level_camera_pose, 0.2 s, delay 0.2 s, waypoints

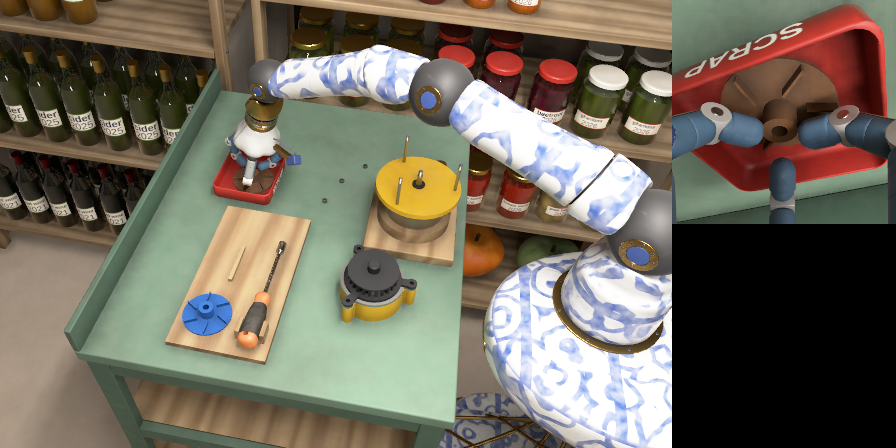R -150 849 927, -21 97 14, -89 -13 -43, 26, tips 0 -23 132, 17 9 132, -18 9 133. Base. Camera 879, 2 73 68, 100 -3 0
R462712482479597514411487457026t500500500i500500500m500500500 B500500500

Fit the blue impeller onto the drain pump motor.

R462705482479597514411487457028i502502501m499501500
